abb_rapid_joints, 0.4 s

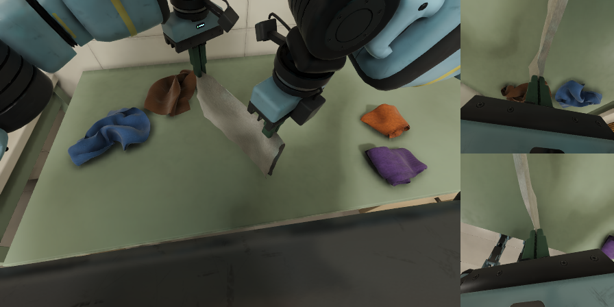R joints 118 36 -73 127 93 -100 58, 400 -116 1005, 13 6 -99, 52 -85 2, 2. L joints 122 2 -79 59 86 -101 -92, 599 5 1004, 4 2 -100, -53 85 -1, 2. Torso joints 391. Base. Head -8 58. Camera 188 -10 1280, 52 -7 -85, -14 -99 0
T_ROB_R: MoveAbsJ [118.4,36.4,-72.8,126.7,93.1,-100.3,58.5], vmax, fine, tool0;
T_ROB_R: g_MoveTo 1.9;
T_ROB_L: MoveAbsJ [122.3,2.4,-79.4,58.6,85.5,-100.9,-92.0], vmax, fine, tool0;
T_ROB_L: g_MoveTo 1.9;
Set_torso [391.0];
Set_base [0.0,0.0,0.0];
Set_head [-8.0,58.1];

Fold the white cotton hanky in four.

T_ROB_R: MoveAbsJ [119.3,33.0,-73.7,127.6,93.8,-101.4,76.0], vmax, fine, tool0;
T_ROB_R: g_MoveTo 2.4;
T_ROB_L: MoveAbsJ [122.7,-2.9,-79.9,53.9,83.4,-98.7,-104.8], vmax, fine, tool0;
T_ROB_L: g_MoveTo 1.5;
Set_base [0.0,-0.2,0.0];
Set_head [-7.9,58.0];
